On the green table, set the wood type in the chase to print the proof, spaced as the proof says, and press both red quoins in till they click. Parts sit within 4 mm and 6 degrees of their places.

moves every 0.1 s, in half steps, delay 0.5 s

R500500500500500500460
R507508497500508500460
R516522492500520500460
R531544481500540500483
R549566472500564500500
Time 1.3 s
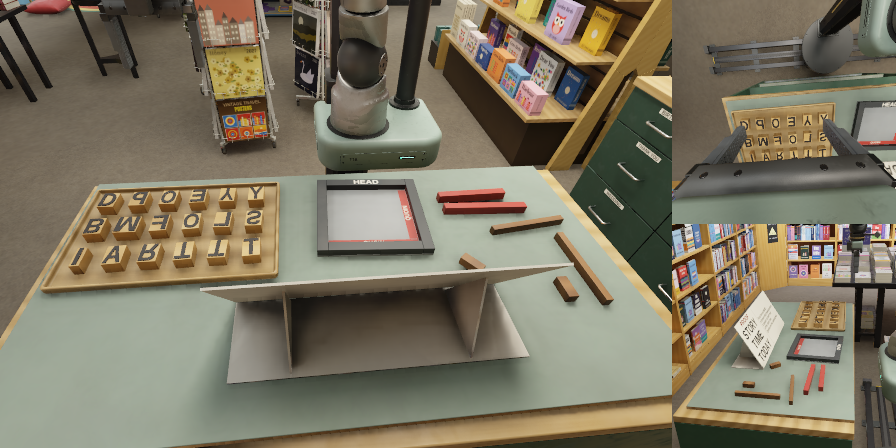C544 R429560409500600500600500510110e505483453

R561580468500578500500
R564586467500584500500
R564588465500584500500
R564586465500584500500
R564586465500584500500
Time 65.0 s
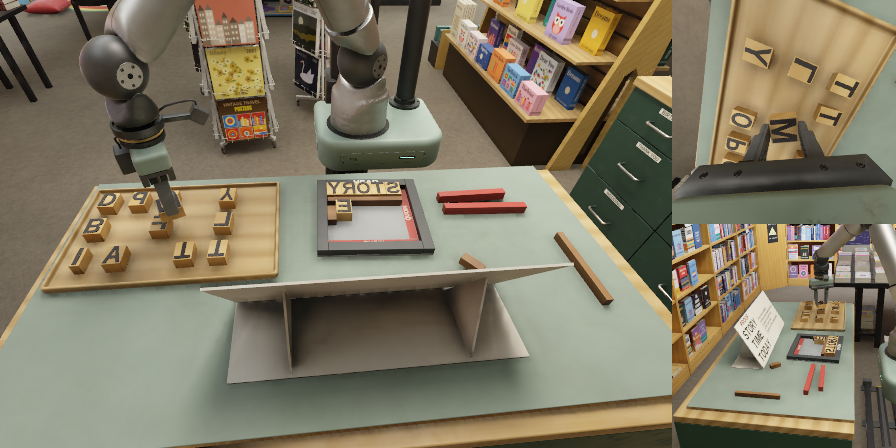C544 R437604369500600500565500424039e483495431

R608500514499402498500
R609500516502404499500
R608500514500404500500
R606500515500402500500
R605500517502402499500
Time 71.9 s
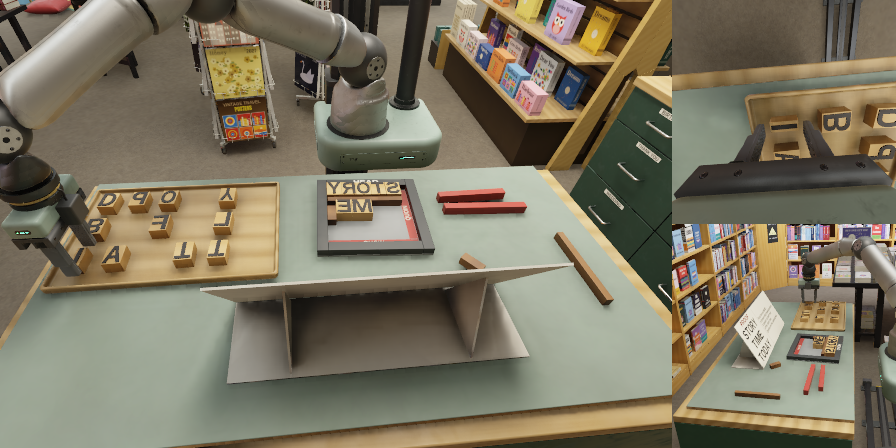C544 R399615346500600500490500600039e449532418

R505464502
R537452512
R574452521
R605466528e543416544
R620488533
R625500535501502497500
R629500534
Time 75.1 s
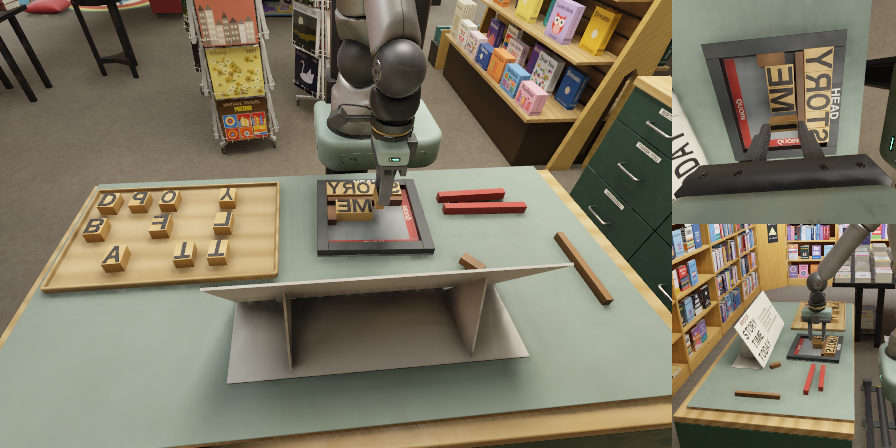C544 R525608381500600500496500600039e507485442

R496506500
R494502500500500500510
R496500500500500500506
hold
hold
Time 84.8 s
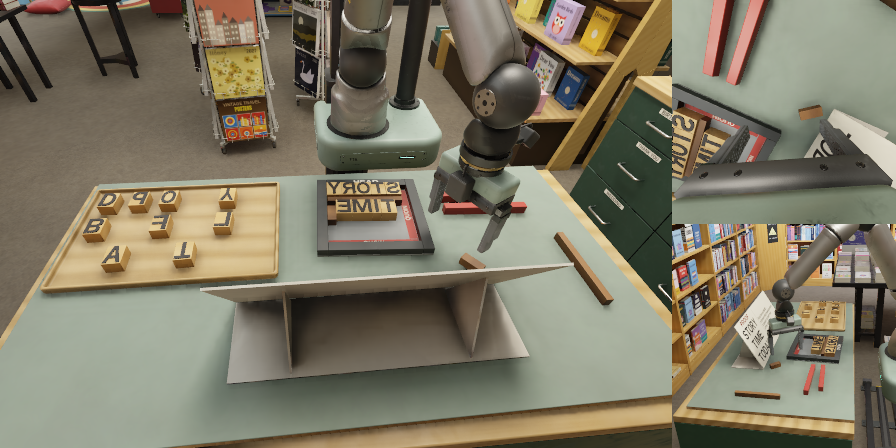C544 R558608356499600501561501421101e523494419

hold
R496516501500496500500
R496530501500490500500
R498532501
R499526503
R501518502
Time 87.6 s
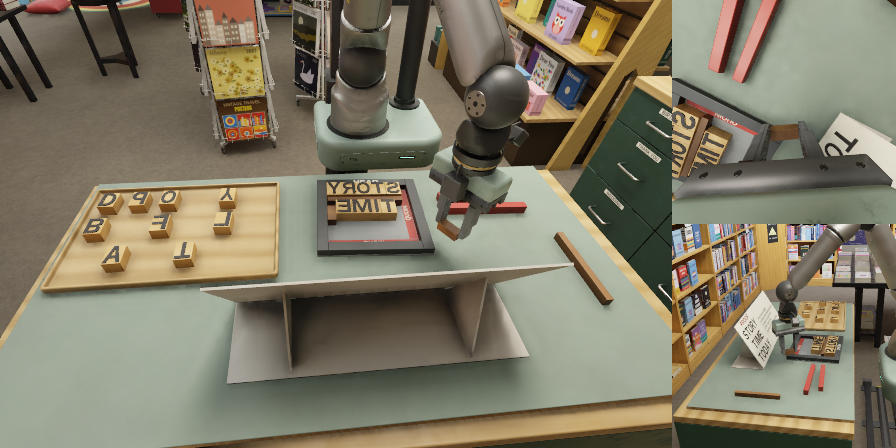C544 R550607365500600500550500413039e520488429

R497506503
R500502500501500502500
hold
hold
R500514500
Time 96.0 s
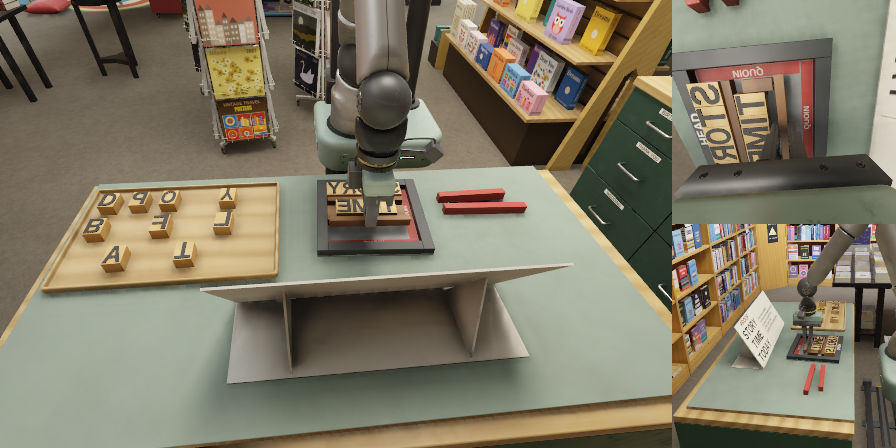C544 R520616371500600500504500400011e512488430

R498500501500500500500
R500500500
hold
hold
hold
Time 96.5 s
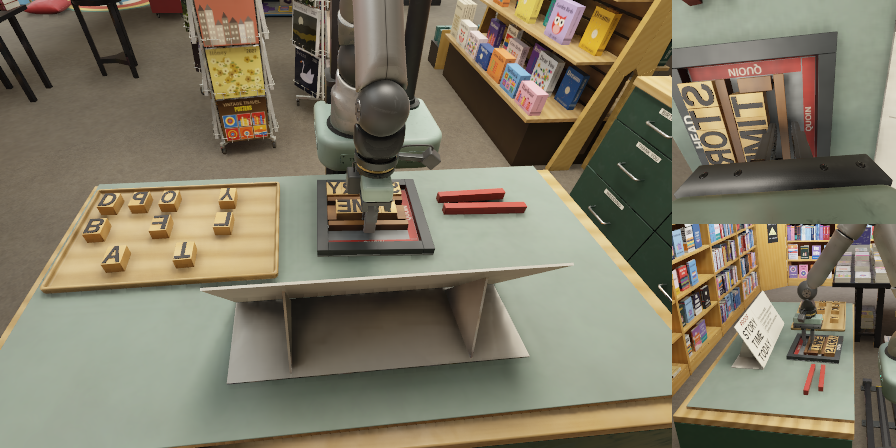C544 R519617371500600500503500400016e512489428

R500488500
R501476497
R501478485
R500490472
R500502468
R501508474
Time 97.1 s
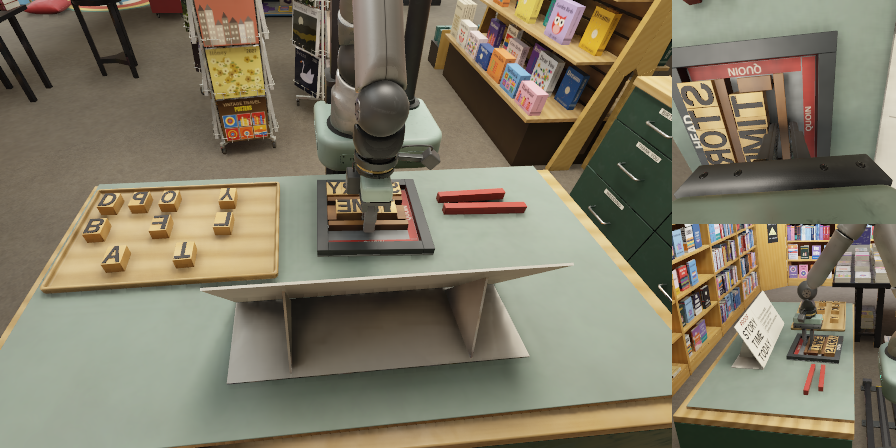C544 R519617371500600500504500400016e512489429

R501518485
R501524497
R500518511
R498508518
R498502522
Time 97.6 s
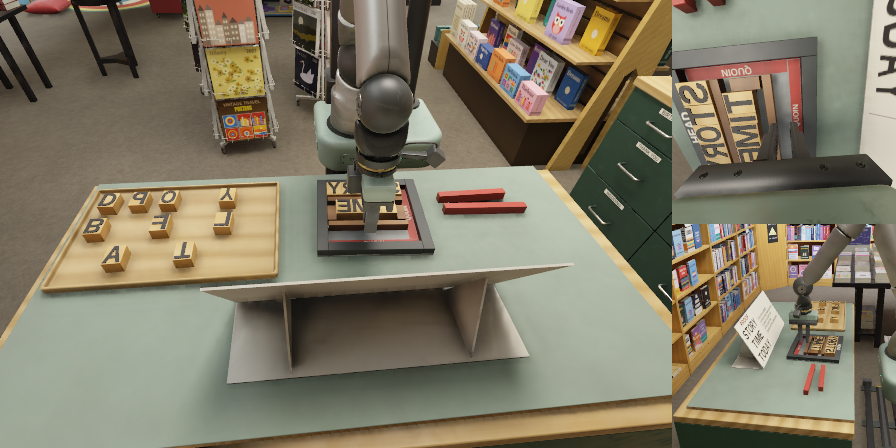C544 R519614365500600500504500400016e512490426

R499500520
R499500513
R499500509
hold
hold
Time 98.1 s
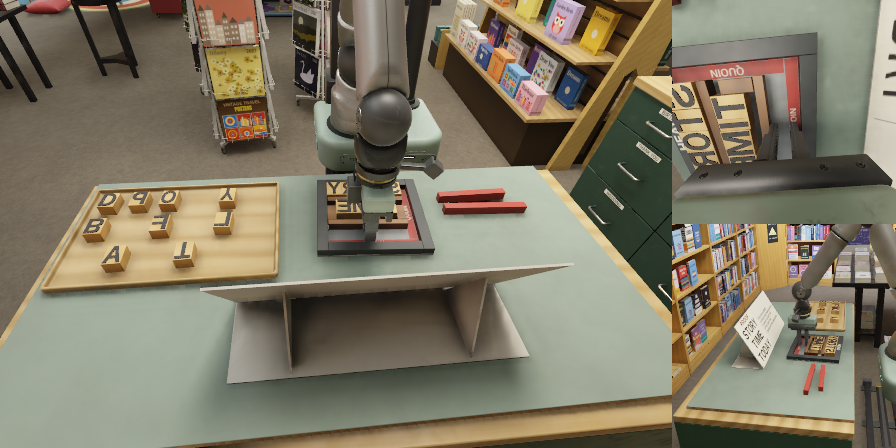C544 R519618367500600500504500400016e512490425

R500500496
R501498491
R501498491
hold
hold
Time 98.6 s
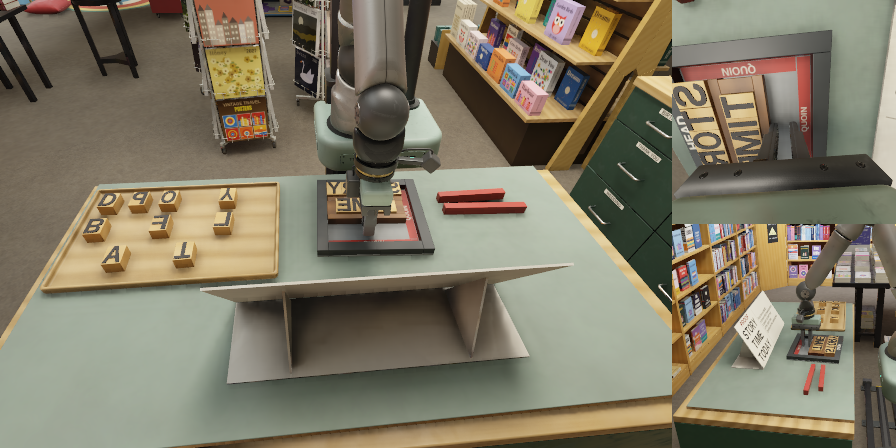C544 R519618369500600500504500400015e512490427

hold
R500484500
R494464502
R468448510
R436444518500498500538
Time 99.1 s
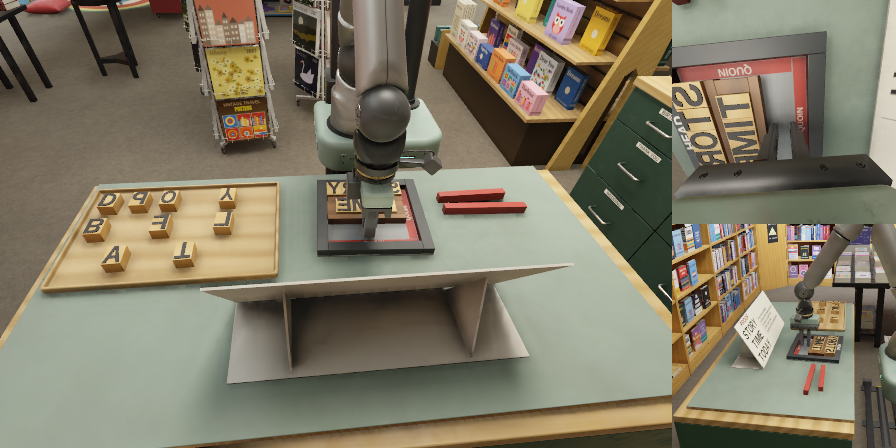C544 R519618368500600500504500400016e512490426

R403462527
R380486533500498500500
R371498537500496500500
R371498537500496500500
R372500536e461504509
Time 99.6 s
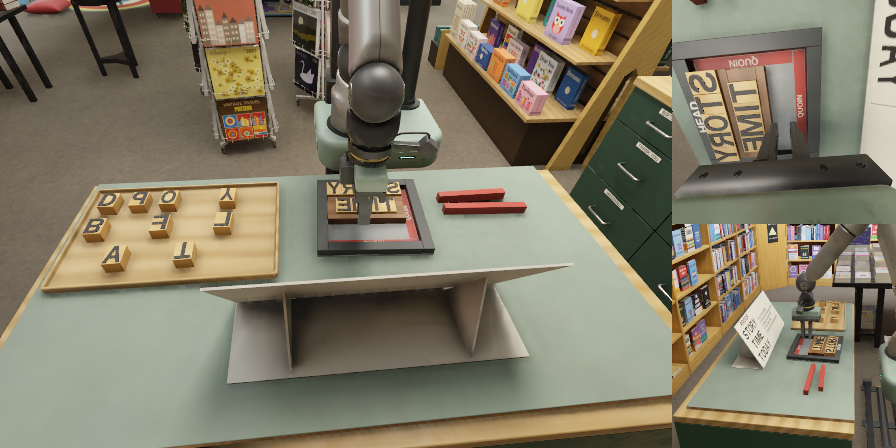C544 R511607370500600500504500400030e511486436

R372502536501496502500e455506505
R379500536
R392500531500498500500
R419510523500498500500
R447518514
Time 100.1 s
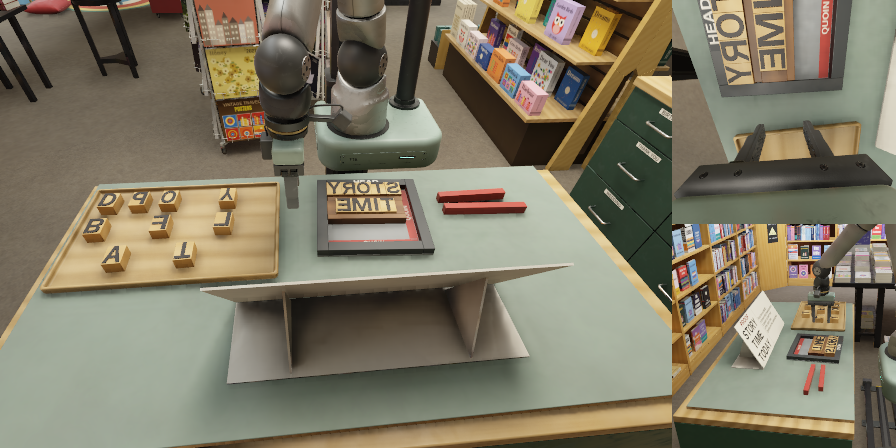C544 R477605380500600500507500400054e503486441

R474514506
R493508503
hold
hold
R500500500
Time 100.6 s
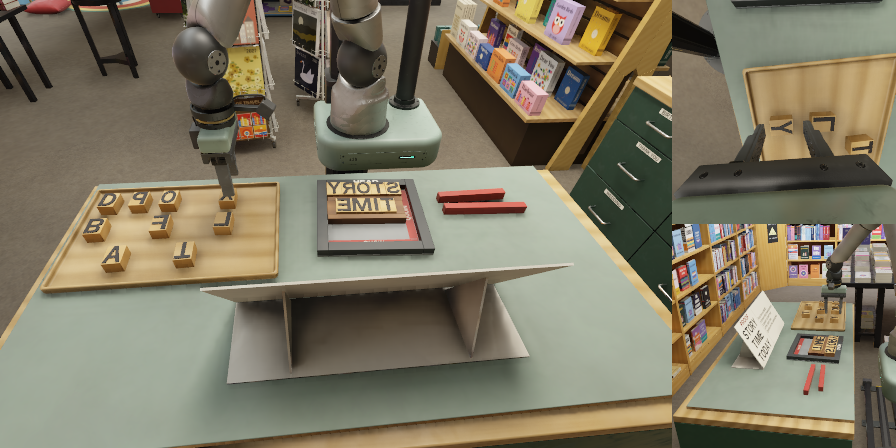C544 R451608387501600500509500400054e492488440

hold
R500502500
R502512499
R502522499500502500500
R502524499
R500520500
R500514500
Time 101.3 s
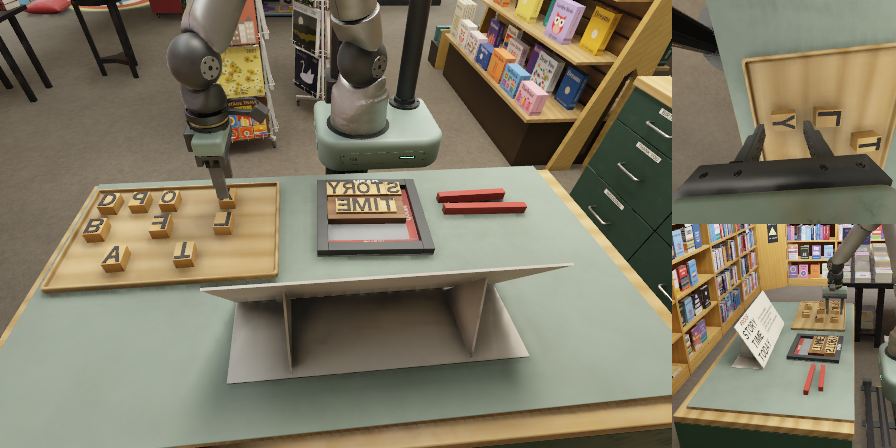C544 R450609388500600500509500400054e491489440

R500508500
hold
hold
R500500500500500500476
hold
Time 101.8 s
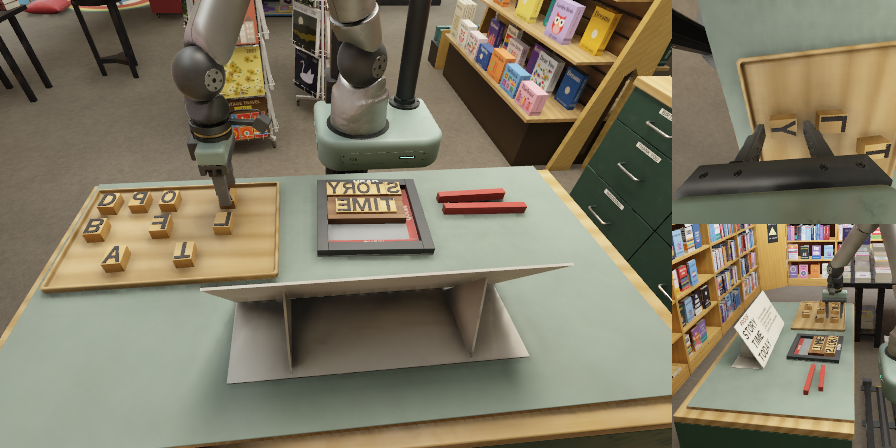C544 R450614388500600500508500400054e489490437

hold
hold
hold
hold
R500492500
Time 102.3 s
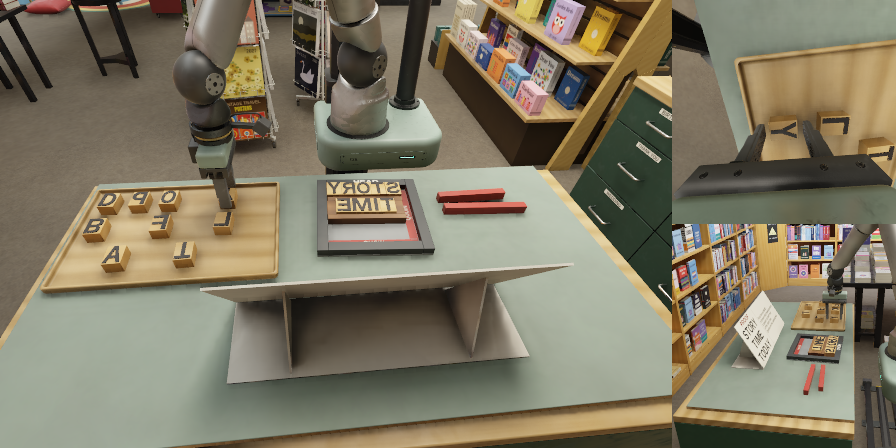C544 R450615388500600500508500400039e489490437

R500482500
R506468498500498500500
R515458494500492500500
R532462488502470499500
R547472482502446499500
R554484479500422500500
R558492478500404500500
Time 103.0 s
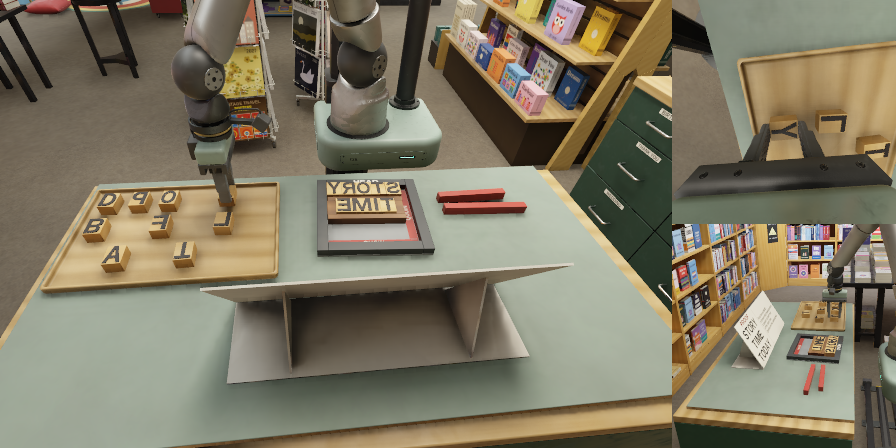C544 R451611387500600500509500400039e491489439

R558498478500398500500
R558500478500398500500
R558500478499398498500
R558500478499398498500
R559500480500398500500e497502499
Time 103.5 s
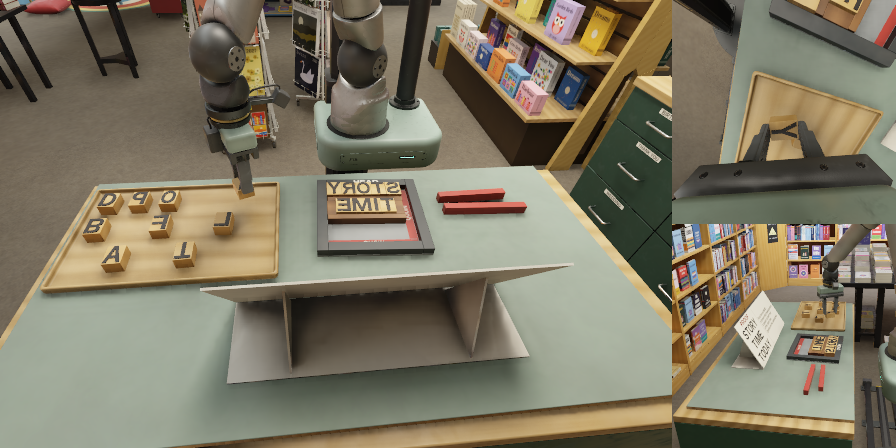C544 R463604383500600500563500423039e497486442

R559500480500398500500
R556500478500398500500
R558500478500398500500
R558500478500398500500
R558502478500400500500
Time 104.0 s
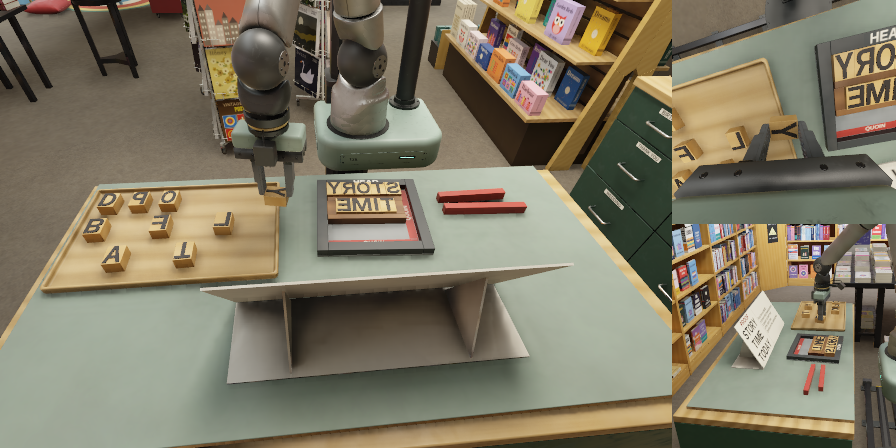C544 R480604376500600500599500511039e499486442

R554504479499406498500
R549508481499414498500e480510482
R532512488500438500500e478512483
R519516493500464500500
R507512497500484500500
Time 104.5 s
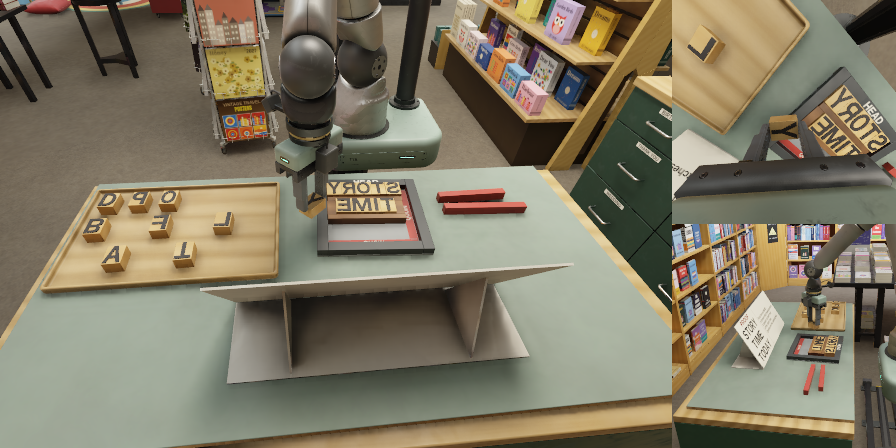C544 R496604370499600500546500589039e498487440

R502506499500494500500
hold
hold
R500512500
R500524500
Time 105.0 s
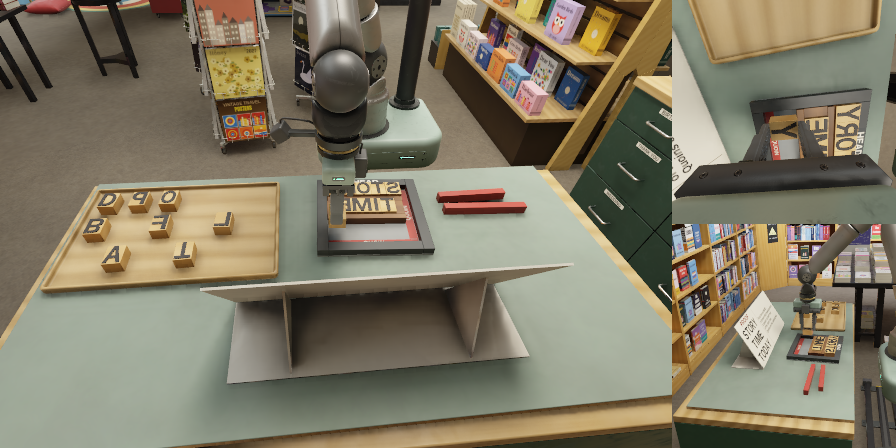C544 R504607367500600500497500600039e494489435

R500528500
R500526500
R500518500
R498510501
R496504501
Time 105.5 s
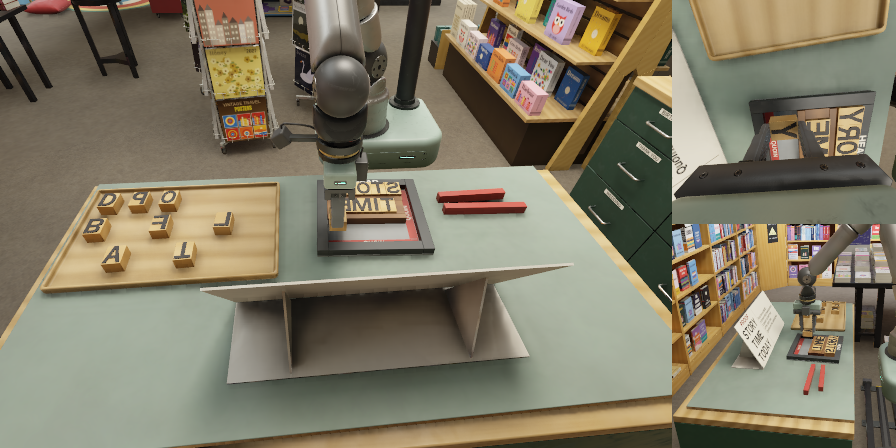C544 R504610367500600500496500600039e493490433

R494502500500500500510
R496500500500500500506
hold
hold
hold
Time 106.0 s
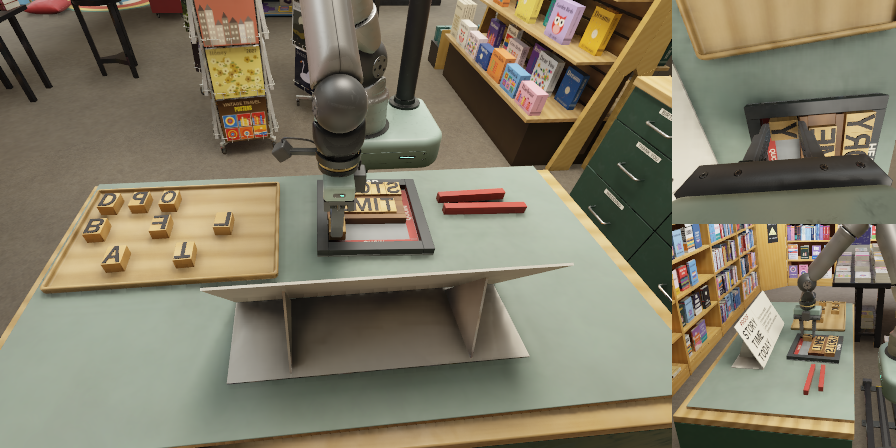C544 R503614367500600500496500600039e491492431

hold
R497484499
R488466496500500500509
R451460489
R409464481500498500500
R381478475
R371494472500498500500
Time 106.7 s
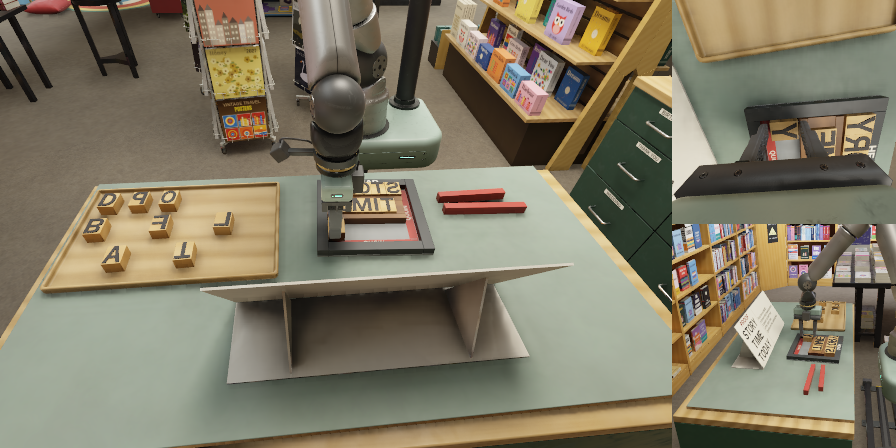C544 R503614367500600500496500600045e491492432

R364500471500496500500
R364500471
R365500473500498500500
R366502470500496500500e430548486
R364502471e432554483
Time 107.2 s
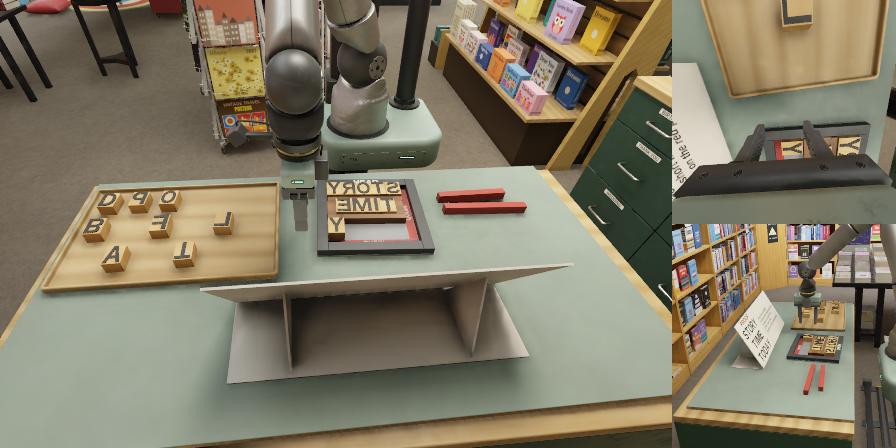C544 R481605363500600500495500600054e483493435

R367500472499498503500e439558481
R376500473
R386502475498498501500
R413510480500498500500
R444518487501498502500
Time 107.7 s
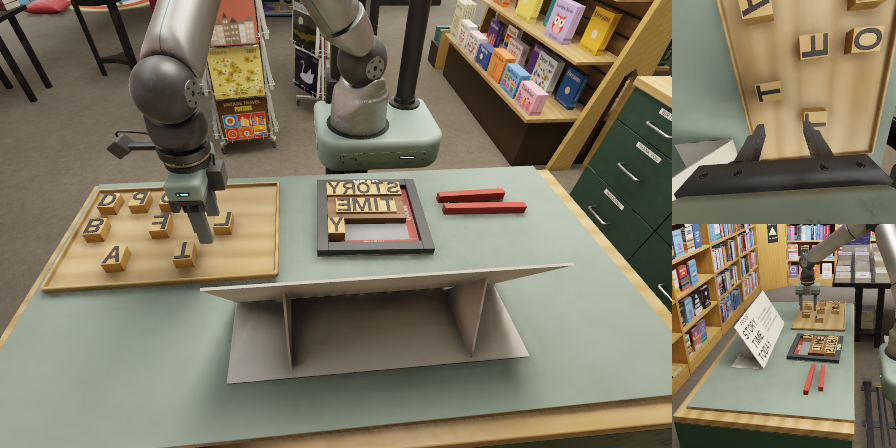C544 R444605354501600500491500600054e464506430

R476514492
R492506497
hold
R502502499
hold
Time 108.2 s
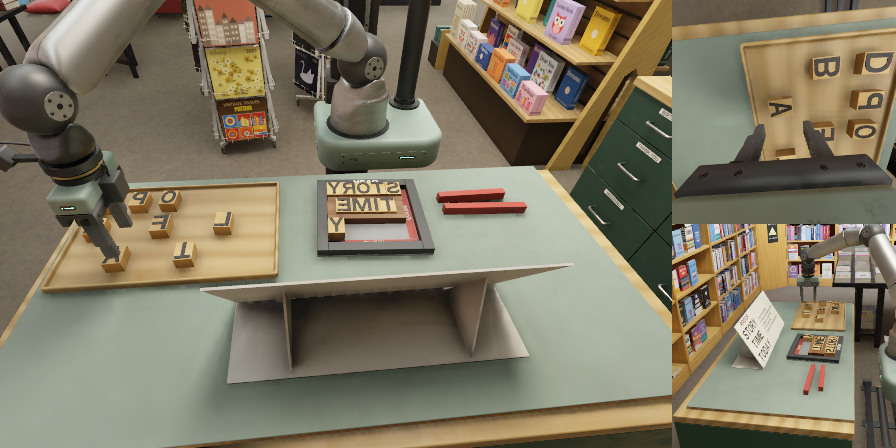C544 R414607348501600500490500599054e452522424

hold
R502512499500498500500
R502524499500496500500
R500526500500496500500
R500520500
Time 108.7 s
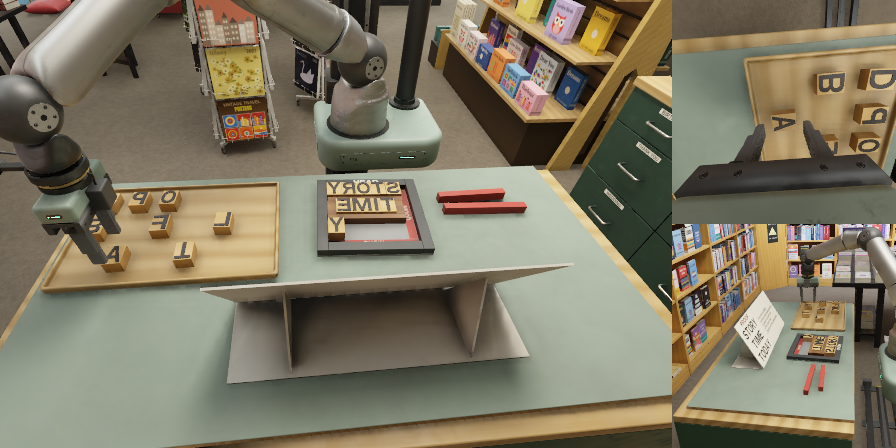C544 R412609348500600500489500599054e452522424

R500512500
R500506500
R500504500
R500502500
R500500500500500500476
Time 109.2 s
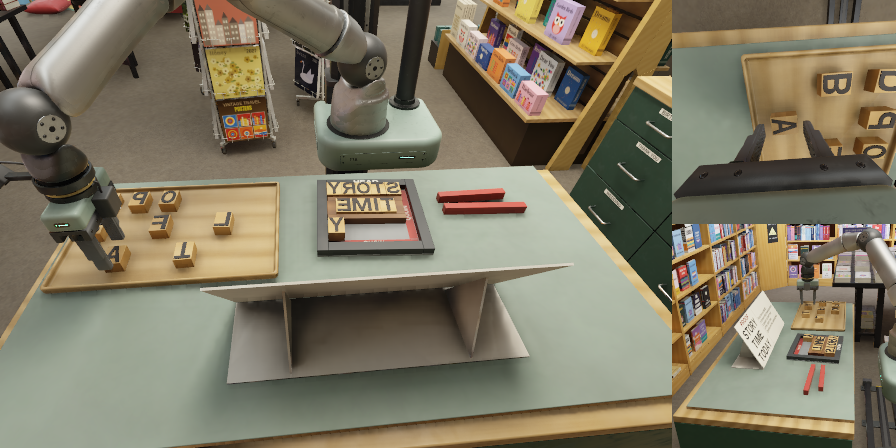C544 R412613348500600500487500599054e451524423

hold
hold
hold
hold
hold
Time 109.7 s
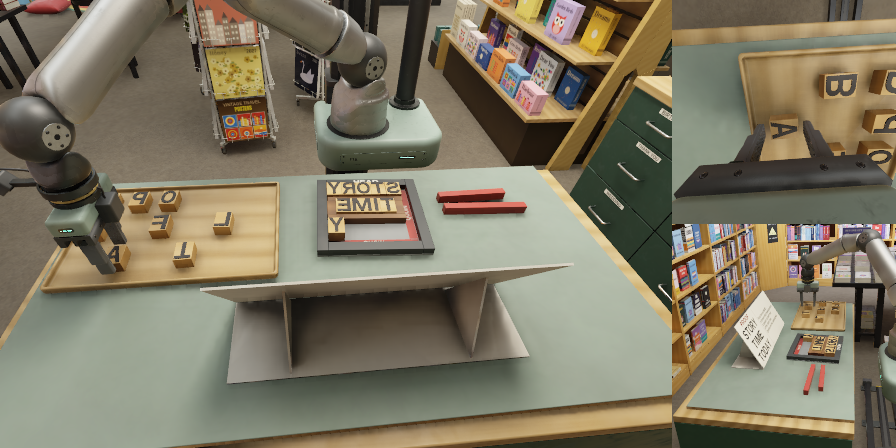C544 R412615348500600500487500599051e451525423

R500482500
R507464502
R539452506
R576452514500502500500
R605468522
R623488525499502498500
R630498527501504497500
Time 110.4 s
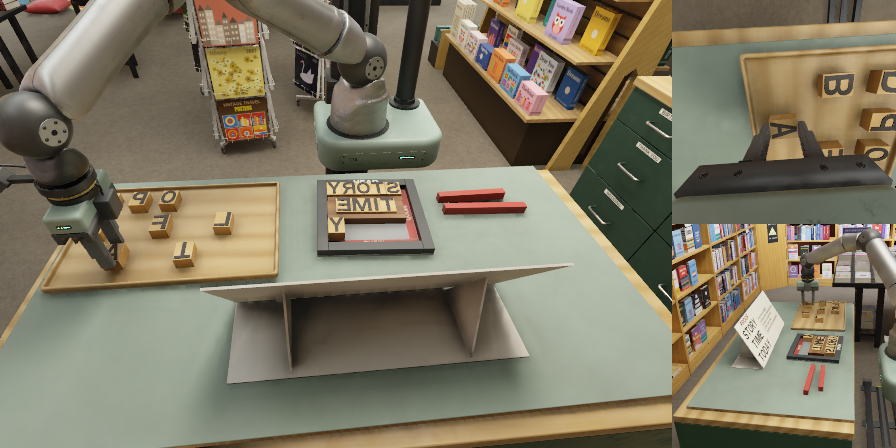C544 R412611348500600500487500599039e452523424

R630500527502504499500e555450520
R630500525500504500500
R630500525499504498500
R632500526501504497500
R630500525502504499500
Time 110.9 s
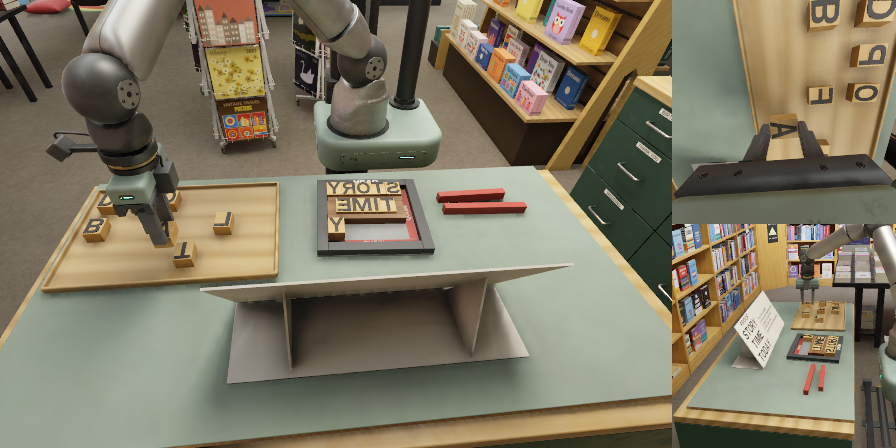C544 R441604354500600500489500599039e466505431

R630500525
R630500525500502500500
R621500524500504500500
R609502522499504498500
R581510516
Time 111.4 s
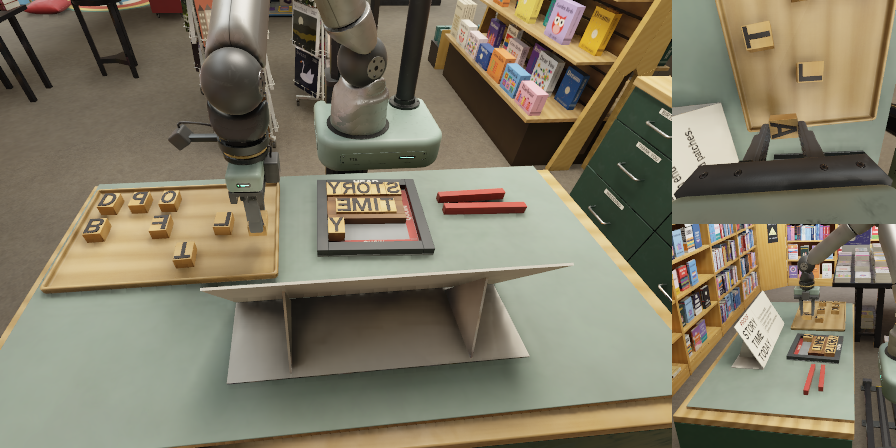C544 R478604361500600500493500600039e483493435

R551518510
R525516503502500499500
R507508502
hold
hold
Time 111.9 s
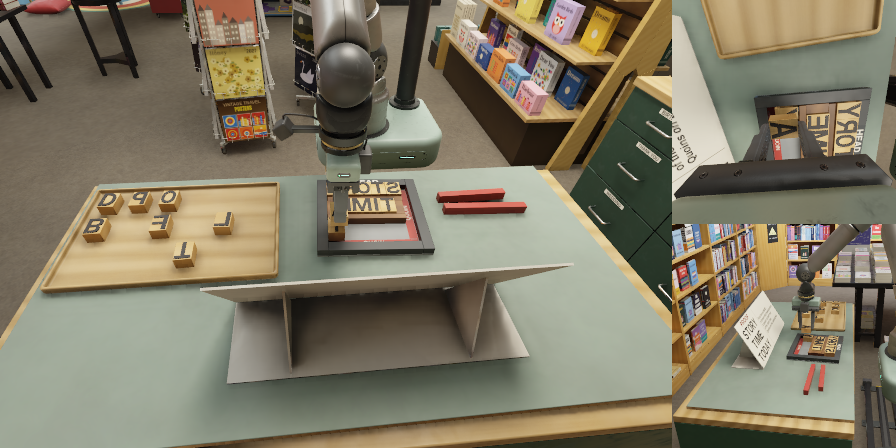C544 R509605367500600499496501600039e497488436

hold
R500514500
R500528500
R500530500e484512480
R502526499
